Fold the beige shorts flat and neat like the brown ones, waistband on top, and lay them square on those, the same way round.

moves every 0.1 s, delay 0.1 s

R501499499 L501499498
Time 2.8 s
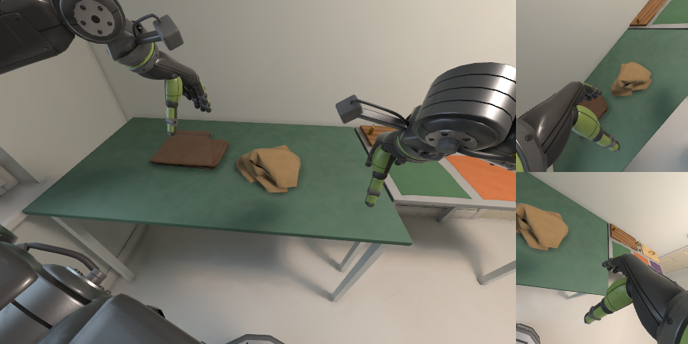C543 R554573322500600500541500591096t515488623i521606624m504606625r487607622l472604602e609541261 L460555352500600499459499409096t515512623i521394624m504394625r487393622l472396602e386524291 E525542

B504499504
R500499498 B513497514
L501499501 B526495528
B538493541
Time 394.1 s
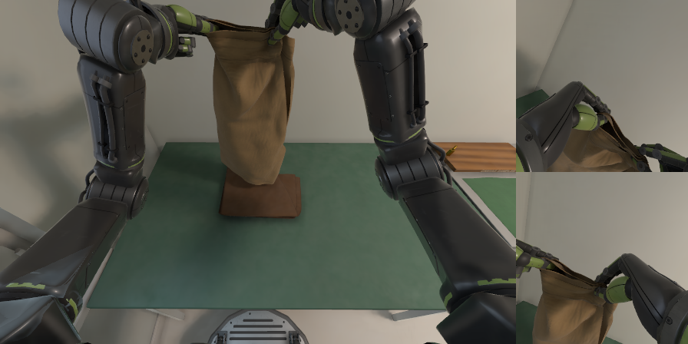C549 R504530366458574552499442582000t514536626i524549625m507551626r490543556l478542551e568572311 L474529366571525566569493428000t513461625i523451625m507450625r490457556l478458551e429584307 E500548

hold
hold
hold
hold
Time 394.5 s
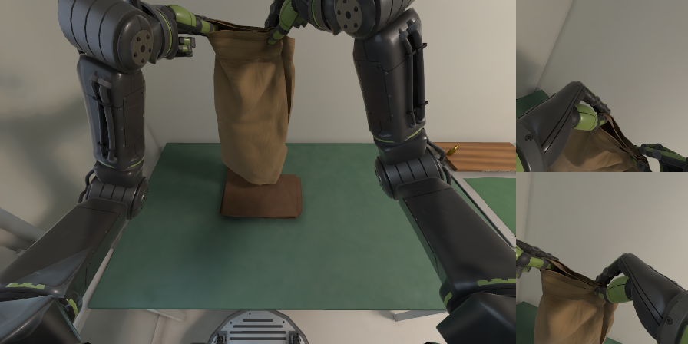C548 R503530366457574552499442582000t514536626i524549625m507551626r490543556l478542551e566571311 L474528366571525566569493428000t513461625i523451625m507450625r490457556l478458551e427584307 E500548

hold
hold
hold
hold
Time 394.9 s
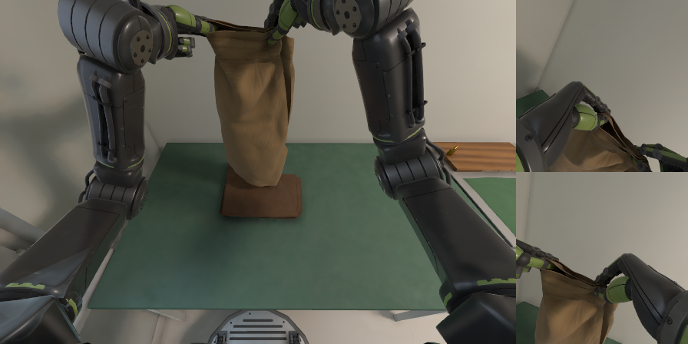C548 R503530366457574552499442582000t514536626i524549625m507551626r490543556l478542551e566571311 L474529366571525566570493428000t513461625i523451625m507450625r490457556l478458551e428584307 E500548

hold
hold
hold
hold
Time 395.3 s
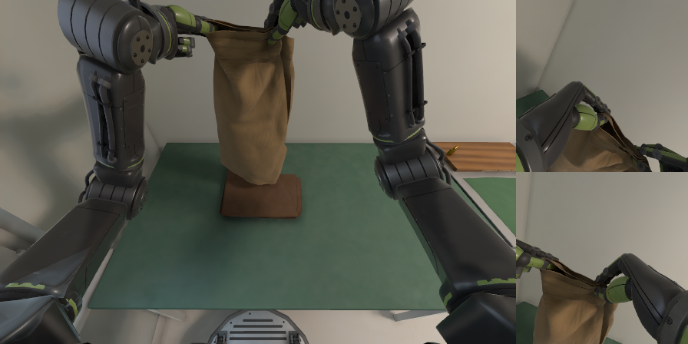C548 R503530366457574552499442582000t514536626i524549625m507551626r490543556l478542551e566571311 L474529366571525566570493428000t513461625i523451625m507450625r490457556l478458551e427584307 E500548

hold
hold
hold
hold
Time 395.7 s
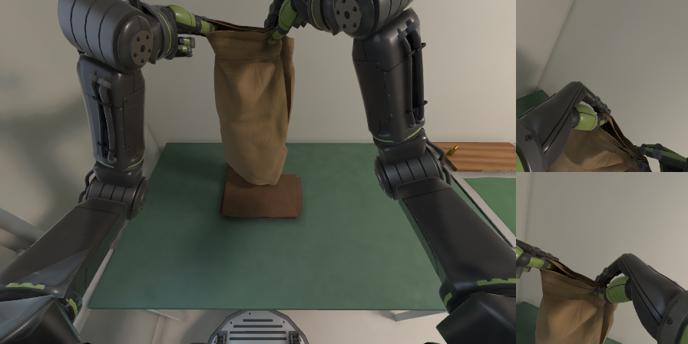C548 R503530366457574552499442582000t514536626i524549625m507551626r490543556l478542551e566571311 L474529366571525566570493428000t513461625i523451625m507450625r490457556l478458551e427584307 E500548

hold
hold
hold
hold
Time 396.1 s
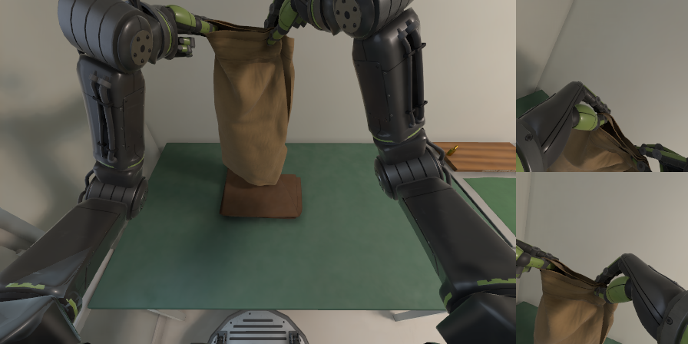C548 R503530366457574552499442582000t514536626i524549625m507551626r490543556l478542551e566571311 L474529366571525566570493428000t513461625i523451625m507450625r490457556l478458551e427584307 E500548

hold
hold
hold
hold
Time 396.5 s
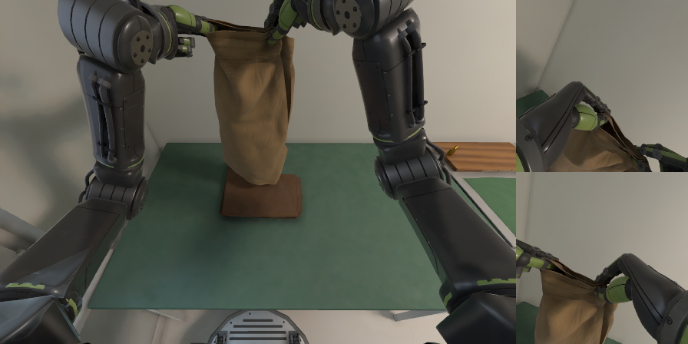C548 R503530366457574552499442582000t514536626i524549625m507551626r490543556l478542551e566571311 L474529366571525566570493428000t513461625i523451625m507450625r490457556l478458551e427584307 E500548

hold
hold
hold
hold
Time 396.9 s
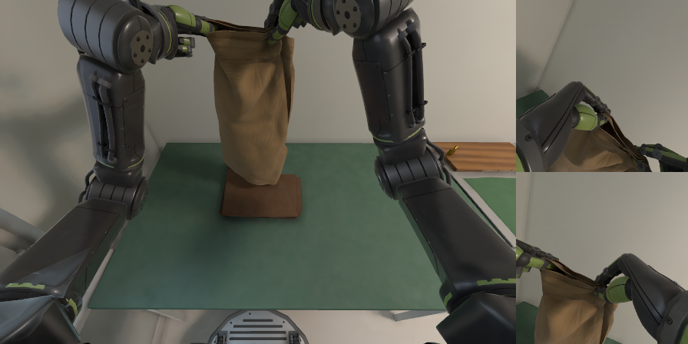C548 R503530366457574552499442582000t514536626i524549625m507551626r490543556l478542551e566571311 L474529366571525566570493428000t513461625i523451625m507450625r490457556l478458551e427584307 E500548

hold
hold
R501499500 L501499501
R502499503500501500500 L502498503500501500500
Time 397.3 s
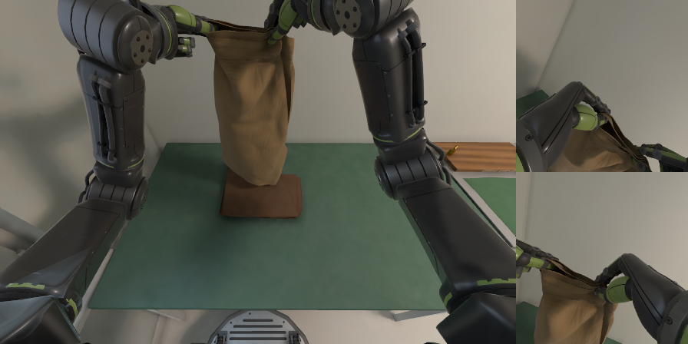C548 R503530366457574552499442582000t514536626i524549625m507551626r490543556l478542551e566571311 L474529366571525566570493428000t513461625i523451625m507450625r490457556l478458551e427584307 E500548

R504499505 L504498506e498498501
R504499507500502500500 L505498508500502500500e495496501
R505500509 L505499510500502500500e492494500
R505500509501502500500 L505498511501502500500e495496500
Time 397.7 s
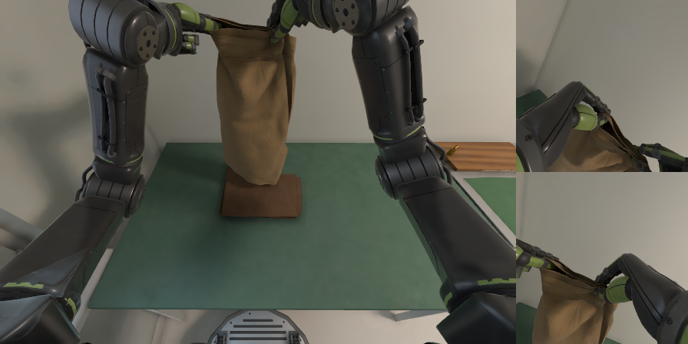C548 R505530369459574553501443582000t514536626i524549625m507551626r490543556l478542551e566571311 L476528370572526564568493427000t513461625i523451625m507450625r490457556l478458551e427582307 E500548

R506500509501502500500 L505498512501502500500e500497501
R506501510500502500500 L506498512500502500500
R506500510500502500500 L506498512500502500500
R506499510500503500500 L506498512500502500500
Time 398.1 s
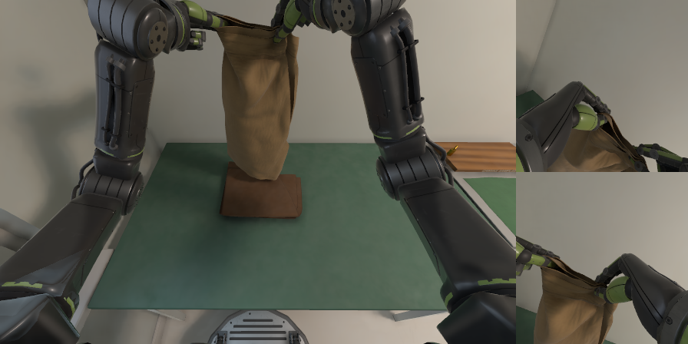C548 R507531374460574554503442582000t514536626i524549625m507551626r490543556l478542551e567572311 L478528376574526562566493425000t513461625i523451625m507450625r490457556l478458551e426581308 E500548

R506499510 L506498511500502499500
R505500509500502500500 L506498511500502499500
R505500509500502500500 L506498512501502500500e497492502
R505500510501502500500 L505498512e491488502
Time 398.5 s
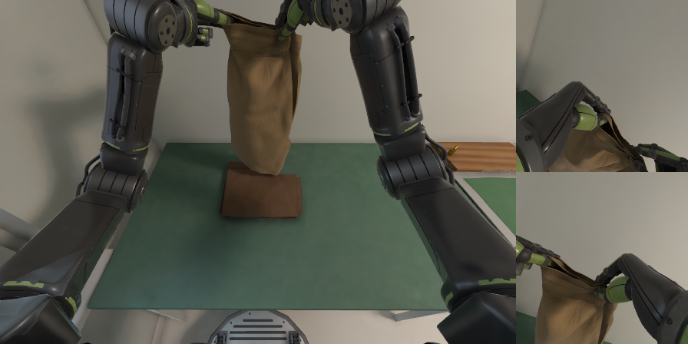C548 R509531379462574555506443582000t514536626i524549625m507551626r490543556l478542551e567571311 L481528382576525560563493423000t513461625i523451625m507450625r490457556l478458551e428580309 E500548

R505500510501502500500 L504499511500502500500
R505500510500503500500 L505498511
R506499509 L506498512500502500500
R506500509500502500500 L507498512500502500500
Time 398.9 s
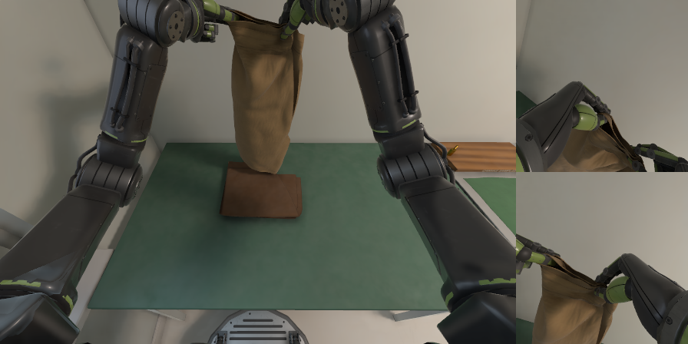C548 R512532385464574556509442581000t514536626i524549625m507551627r490543556l478542551e567571311 L484528388577525558561493421000t513461625i523451625m507450626r490457556l478458551e427576309 E500548

R506500510500503500500 L506498511501502500500e499491502
R505500510 L505498511501502500500e495488502
R504500510501502500500 L504498512500502499500e498489502
R505500510501502500500 L505498512500502499500
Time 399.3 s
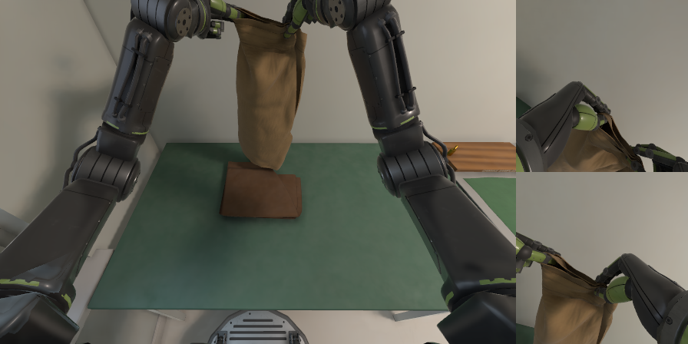C548 R514533390466574557511443581000t514536626i524549625m507551627r490543556l478542551e567570311 L486528394579525556559494419000t513461625i523451625m507450626r490457556l478458551e427572310 E500548

R506500510500502500500 L506498511500502500500
R506500509500502500500 L506498511500502500500e504490503
R505500508500502500500 L505498510500502500500e500489502
R504499507500502500500 L503498509e500491501
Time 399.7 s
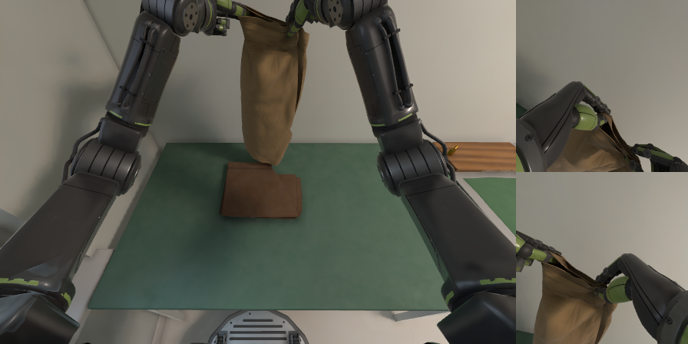C548 R517533395467574558513443581000t514536626i524549625m507551627r490543556l478542551e566569311 L489528399581525553556493418000t513461625i523451625m507449626r490457556l478458551e428569311 E500548

R502498505 L502498507501501500500e502492502
R502499503501501500500 L502498504
R501499501 L501498501
hold
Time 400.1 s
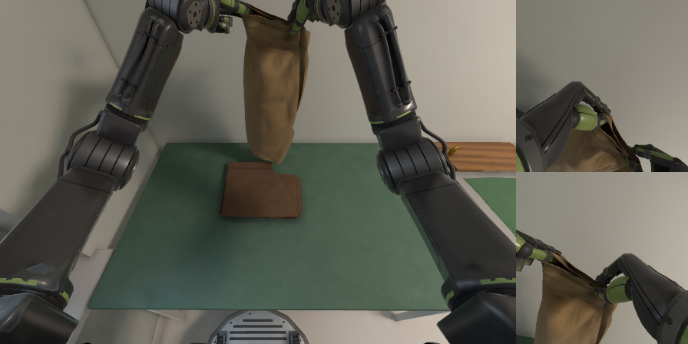C549 R518533397468574559515442580000t514536626i524549625m507551627r490543556l478542551e566568311 L490528403582525552555494417000t513461625i523451625m507449626r490457556l478458551e429566312 E500548

hold
hold
hold
hold
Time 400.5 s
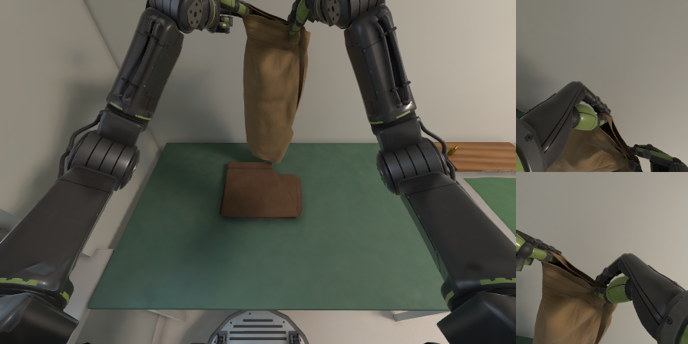C548 R518533398468574559515442580000t514536626i524549625m507551627r490543556l478542551e566568311 L490528403582525552555494417000t513461625i523451625m507449626r490457556l478458551e429565312 E500548

hold
hold
hold
hold
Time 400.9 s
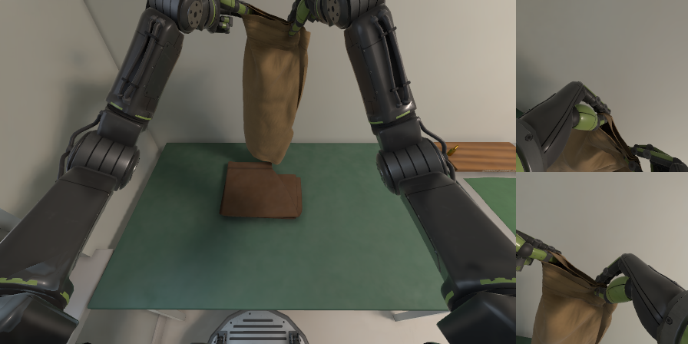C548 R518533398468574559515442580000t514536626i524549625m507551627r490543556l478542551e566568311 L490528403582525552555494417000t513461625i523451625m507449626r490457556l478458551e429565312 E500548

hold
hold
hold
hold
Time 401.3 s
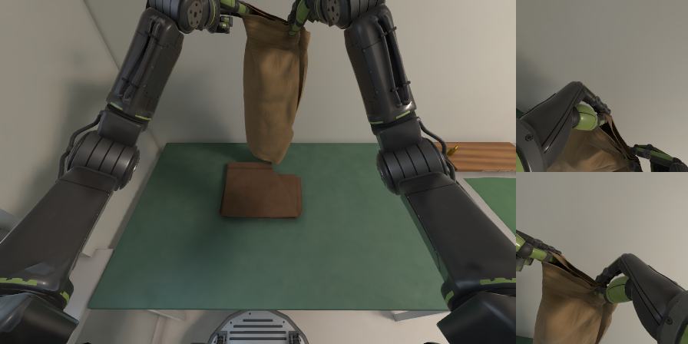C548 R518533398468574559515442580000t514536626i524549625m507551627r490543556l478542551e566568311 L490528403582525552555494417000t513461625i523451625m507449626r490457556l478458551e429565312 E500548

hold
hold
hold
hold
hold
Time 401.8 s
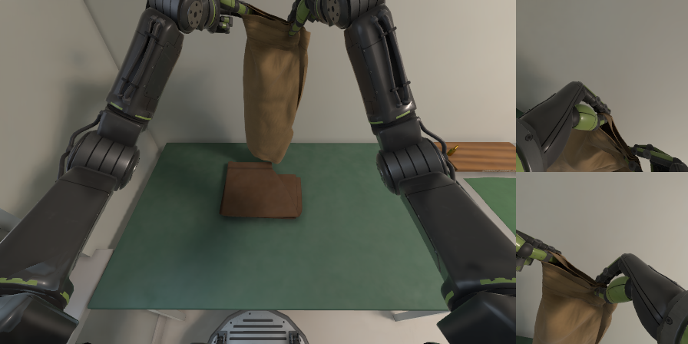C548 R518533398468574559515442580000t514536626i524549625m507551627r490543556l478542551e566568311 L490528403582525552555494417000t513461625i523451625m507449626r490457556l478458551e429565312 E500548

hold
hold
L500499497
R500499498499499500500 L499500496500499500500
R500499497499498500500 L499501495500498500500
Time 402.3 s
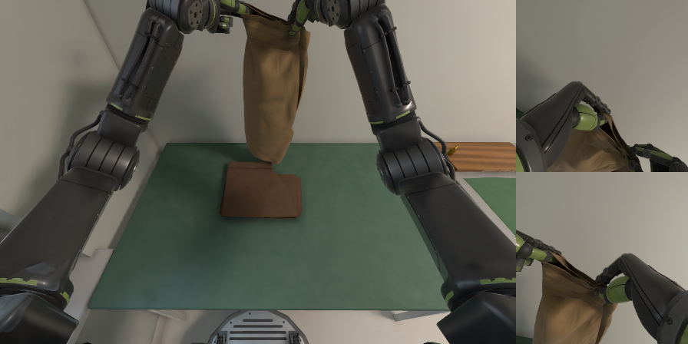C548 R518534397468574559515442580000t514536626i524549625m507551627r490543556l478542551e566568311 L490528402581525552555494417000t513461625i523451625m507449626r490457556l478458551e429566312 E500548

R500498497500498500500 L499502494500498500500
R500498497501497500500 L499502494500498500500
R500498496500497501500 L498502493500497500500
R500498496500497501500 L499503493500497499500
